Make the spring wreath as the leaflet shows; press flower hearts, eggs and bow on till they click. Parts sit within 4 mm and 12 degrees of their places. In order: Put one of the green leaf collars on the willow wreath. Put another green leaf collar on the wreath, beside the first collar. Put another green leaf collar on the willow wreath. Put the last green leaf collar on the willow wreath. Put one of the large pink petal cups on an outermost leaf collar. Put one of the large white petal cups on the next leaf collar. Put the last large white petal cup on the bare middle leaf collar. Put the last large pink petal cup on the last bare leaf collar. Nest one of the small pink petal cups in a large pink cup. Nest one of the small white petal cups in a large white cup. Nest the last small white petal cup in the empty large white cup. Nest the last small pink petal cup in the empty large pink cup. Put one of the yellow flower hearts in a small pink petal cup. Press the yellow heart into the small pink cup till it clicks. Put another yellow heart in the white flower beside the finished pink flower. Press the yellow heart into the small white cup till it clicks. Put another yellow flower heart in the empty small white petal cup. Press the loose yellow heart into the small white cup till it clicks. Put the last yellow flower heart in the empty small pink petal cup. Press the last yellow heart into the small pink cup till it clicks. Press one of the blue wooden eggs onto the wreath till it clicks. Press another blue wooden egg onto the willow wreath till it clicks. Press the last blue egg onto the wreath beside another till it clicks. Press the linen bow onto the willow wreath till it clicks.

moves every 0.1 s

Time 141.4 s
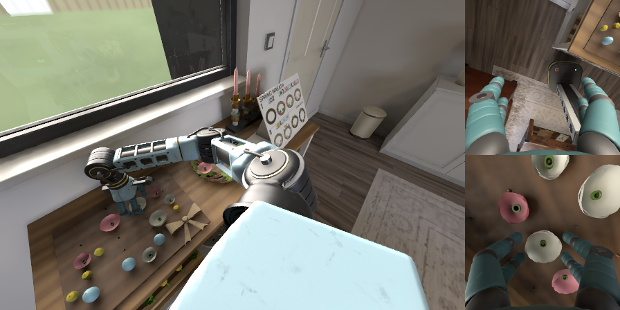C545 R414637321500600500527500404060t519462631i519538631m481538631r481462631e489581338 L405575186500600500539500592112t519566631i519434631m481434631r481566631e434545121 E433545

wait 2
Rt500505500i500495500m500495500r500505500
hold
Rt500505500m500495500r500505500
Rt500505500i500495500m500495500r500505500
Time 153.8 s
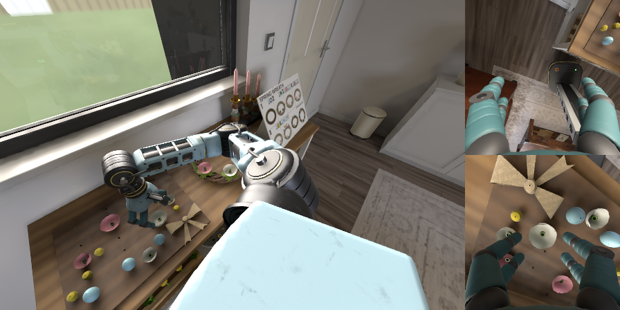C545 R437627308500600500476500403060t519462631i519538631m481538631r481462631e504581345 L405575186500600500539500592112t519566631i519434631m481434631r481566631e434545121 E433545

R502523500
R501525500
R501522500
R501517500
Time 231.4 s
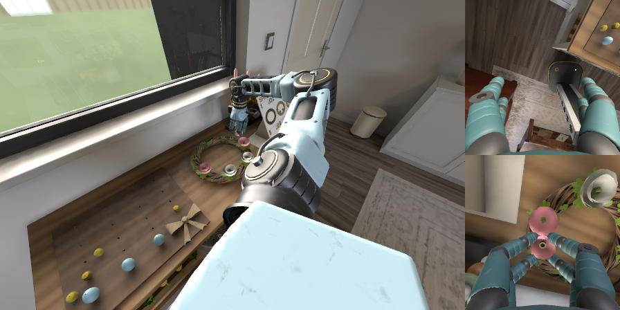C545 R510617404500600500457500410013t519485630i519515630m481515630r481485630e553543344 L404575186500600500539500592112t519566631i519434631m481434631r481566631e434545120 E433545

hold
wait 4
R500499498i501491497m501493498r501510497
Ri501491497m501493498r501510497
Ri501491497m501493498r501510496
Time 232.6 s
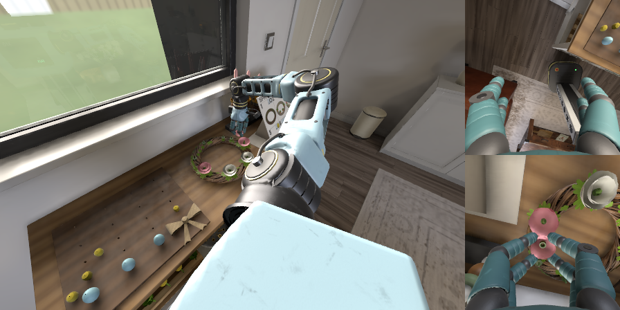C545 R511618403500600500457500410013t519485630i519515630m481516630r481485630e553543343 L404575186500600500539500592112t519566631i519434631m481434631r481566631e434545120 E433545

R521507488
R519510490
R512511493i501491497m501493498r501510496
R507511496i501491497m501493498r501510496
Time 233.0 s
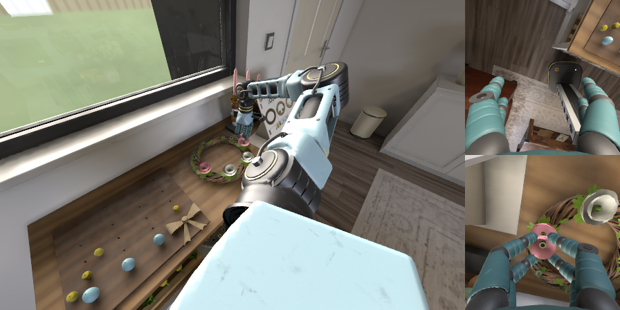C545 R516621401500600500457500410014t519485630i519515630m481516630r481485630e556540341 L404575186500600500539500592112t519566631i519434631m481434631r481566631e433545121 E433545

R502510498i501491497m501493498r501510496
R501509499i501491496m501492497r501510496
R501506499i501491496m501492497r501510496
Ri501491496m501492497r501510496
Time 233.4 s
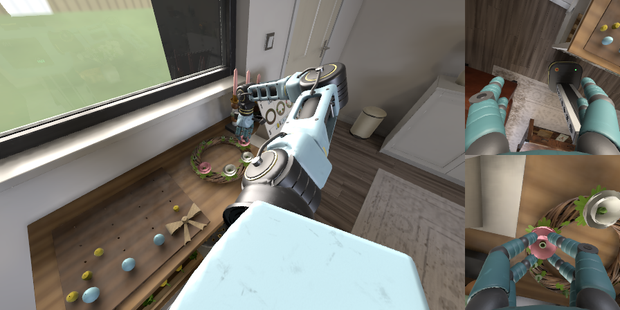C545 R517623401500600500457500410013t519485630i519515630m481515630r481485630e556540341 L404575186500600500539500592112t519566631i519434631m481434631r481566631e434545121 E433545

R500502499i501491497m501493498r501510496
Ri501491497m501493498r501510496
Ri501491497m501493498r501510496
Ri501491497m501493498r501510496
R501500499i501491497m501493498r501510496
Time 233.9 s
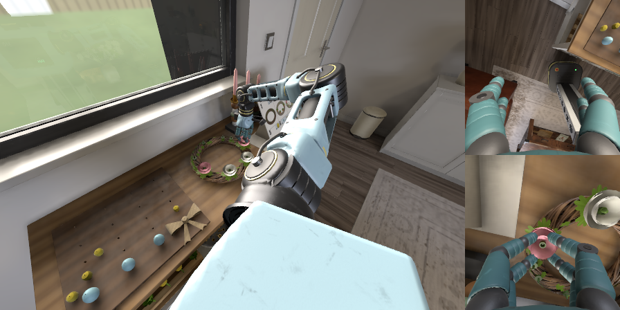C545 R517624401500600500457500410013t519485630i519515630m481516630r481485630e556540341 L404575186500600500539500592112t519566631i519434631m481434631r481566631e434545120 E433545

R501502499i501491497m502493498r501510496
R501503499i502491496m502493497r502510496
Ri502491496m502492497r502510496
Ri502491496m502493497r502510496
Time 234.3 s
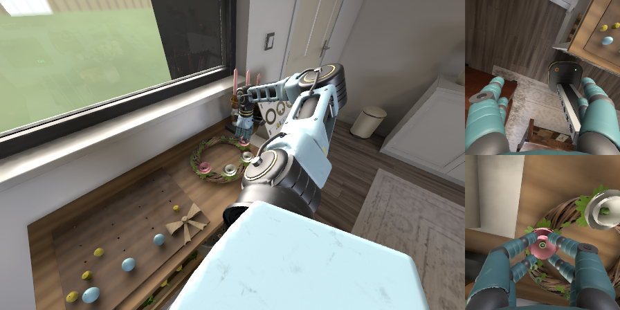C545 R517625401500600500457500410013t519485630i519515630m481515630r481485630e556541341 L404575186500600500539500592112t519566631i519434631m481434631r481566631e434545120 E433545

Ri502491497m502493498r502510496
Ri502491497m502493498r502510496
Ri502491497m502493498r502510496
Rt499503499i501493497m501494498r501507497
Rt500501499i500498499m500498499r500502499
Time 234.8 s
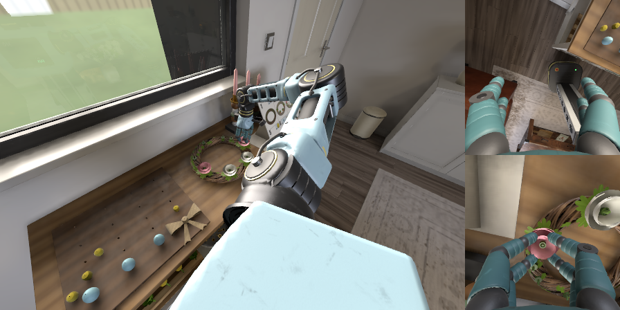C545 R517625401500600500457500410014t519485630i519515630m481516630r481485630e556541341 L404575186500600500539500592112t519566631i519434631m481434631r481566631e434545120 E433545

R500498499t500499500i500501500m500501500r500499500
Rt500497500i500503500m500503500r500497500
R500495499t500495500i500505500m500505500r500495500
R501486499t500493500i500507500m500507500r500493500
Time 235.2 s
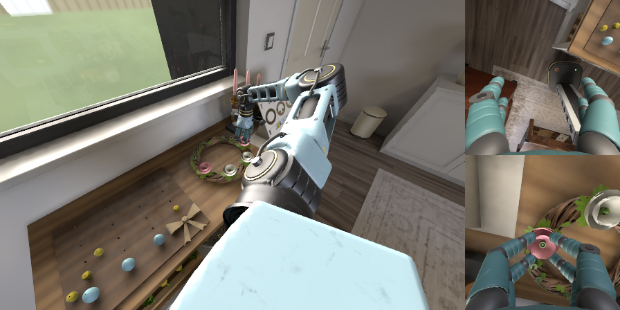C545 R517625401500600500457500410020t519482630i519518630m481519630r481482630e556541341 L404575186500600500539500592112t519566631i519434631m481434631r481566631e434545120 E433545

R499474497500499500500t500493501i500507501m500507501r500493501
R490464486500496500500t500496501i500504501m500503501r500496501
R478460472500493500500e511488489
R465469457500491500500
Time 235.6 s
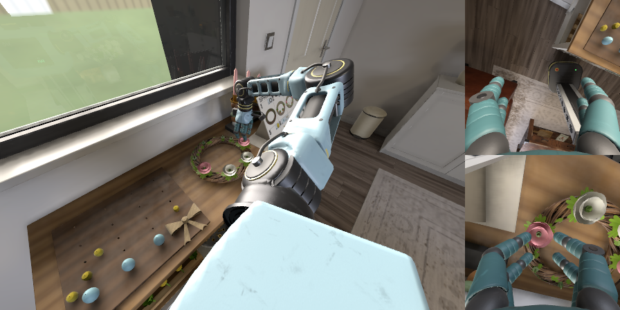C545 R514616398500600500460501408032t519476631i519524631m481524631r481476631e558537339 L404575186500600500539500592112t519566631i519434631m481434631r481566631e434545120 E433545

R457480448499490500500
R453492442499490500500
R451498440499490501500
R451501439499490501500
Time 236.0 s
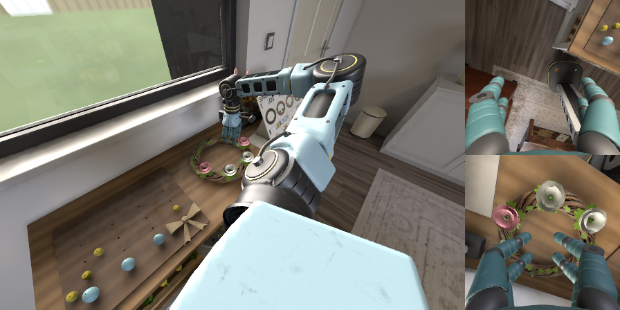C545 R500611381501600501470501405032t519476631i519524631m481524631r481476631e559535338 L404575186500600500539500592112t519566631i519434631m481434631r481566631e434545121 E433545

R450501439499489501500
R450501438499489501500
R450501438499489501500e481523518
R450502438499489500500
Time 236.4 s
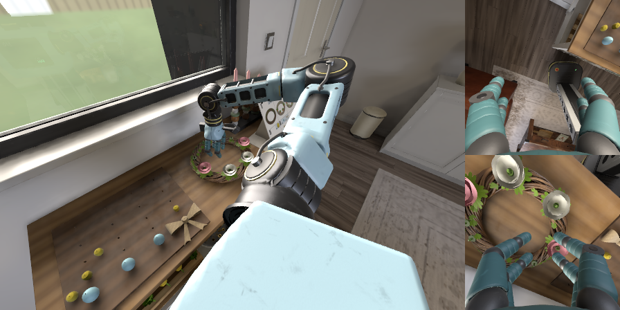C545 R484611362500600501481501402032t519476631i519524631m481524631r481476631e555538341 L404575186500600500539500592112t519566631i519434631m481434631r481566631e434545121 E433545

R450502439499489500500
R450502440499489501500
R451502440500490501500
R451501440500490501500
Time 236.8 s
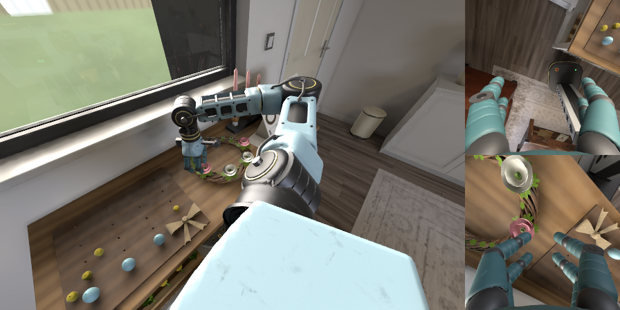C545 R468612343501600500493500400032t519476631i519524631m481524631r481476631e544551348 L404575186500600500539500592112t519566631i519434631m481434631r481566631e434545120 E433545

R451501439500490501500
R450501439499490501500
R450502439499490501500
R450503439500489501500
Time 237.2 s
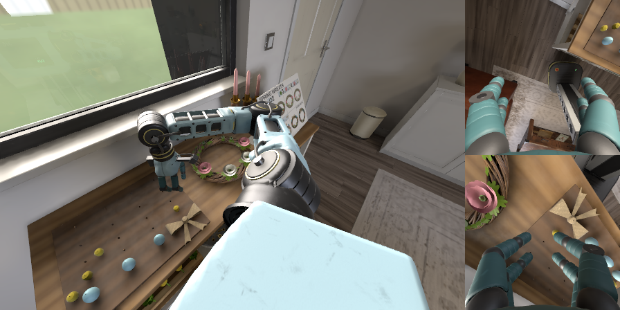C545 R453613325500600500504500400032t519476631i519524631m481524631r481476631e523569351 L404575186500600500539500592112t519566631i519434631m481434631r481566631e434545120 E433545

R451505439500489501500e426529484
R452506439500489501500e427515480
R452508440500490501500e430503478
R452510440500489501500e433501473
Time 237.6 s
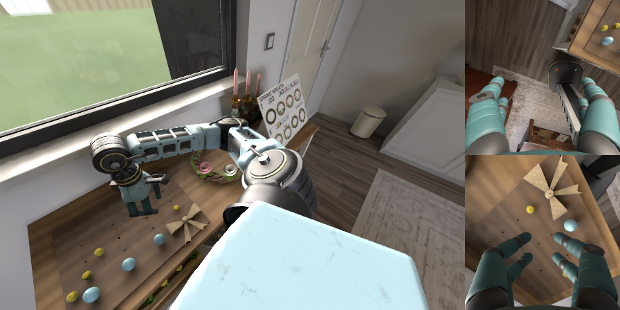C545 R437615306501600500516500401032t519476631i519524631m481524631r481476631e500576345 L405575186500600500539500592112t519566631i519434631m481434631r481566631e434545121 E433545

R452511441500490501500
R452512441500489501500
R452513441499489501500
R452514442499489501500
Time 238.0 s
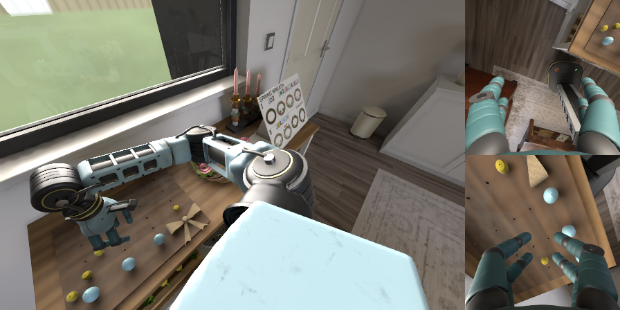C545 R421618287501600501527500404032t519476631i519524631m481524631r481476631e480577334 L405575186500600500539500592112t519566631i519434631m481434631r481566631e434545121 E433545

R452514442499490502500
R452514442500490502500
R453514443500490502500
R457512447500491502500
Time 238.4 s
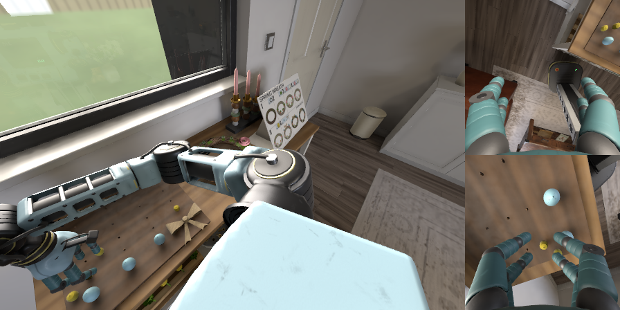C545 R406623269502600501538500407032t519476631i519524631m481524631r481476631e465576316 L405575186500600500539500592112t519566631i519434631m481434631r481566631e434545121 E433545

R462511453499493502500
R470509464499495502500
R479507474
R488504486
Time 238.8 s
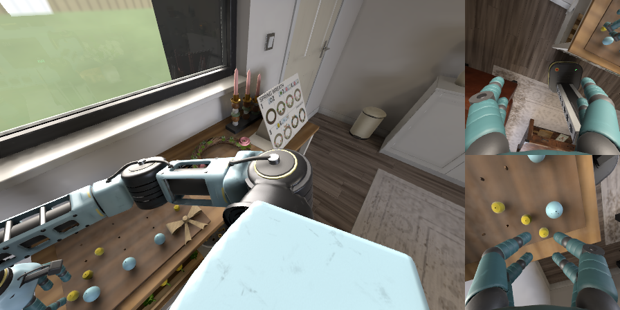C545 R395626256501600501544500410032t519476631i519524631m481524631r481476631e458574299 L405575187500600500539500592112t519566631i519434631m481434631r481566631e434545121 E433545

hold
hold
hold
hold
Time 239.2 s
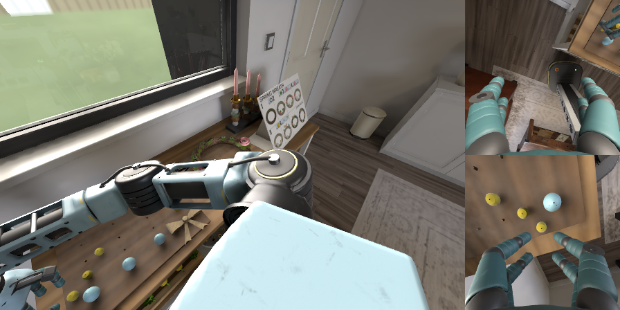C545 R393626254500600500544500410032t519476631i519524631m481524631r481476631e457573297 L405575187500600500539500592112t519566631i519434631m481434631r481566631e434545121 E433545

hold
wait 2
R502500502
hold
hold
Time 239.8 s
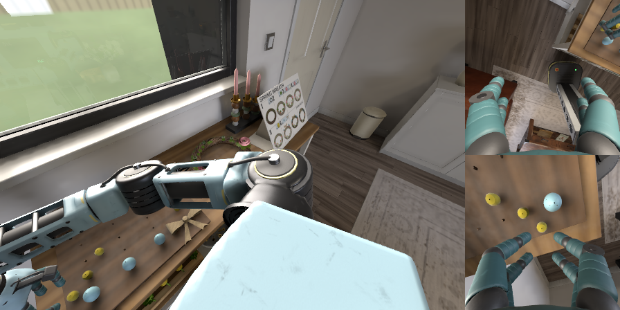C545 R393627254500600500544500410032t519476631i519524631m481524631r481476631e457573298 L405575186500600500539500592112t519566631i519434631m481434631r481566631e434545121 E433545

hold
R501499501
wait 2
R502508501
R502516501
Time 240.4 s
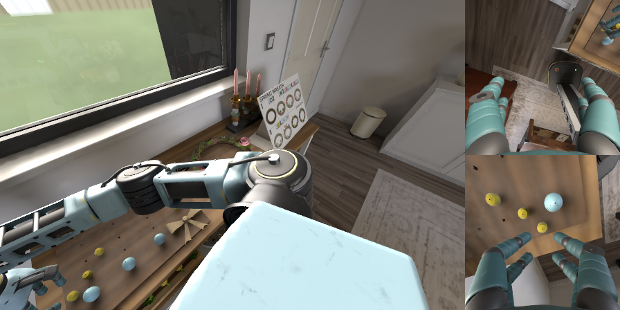C545 R393628254500600500544500410032t519476631i519524631m481524631r481476631e457574298 L405575187500600500539500592112t519566631i519434631m481434631r481566631e434545121 E433545

R502525501
R501527501
R501524500
R501518500
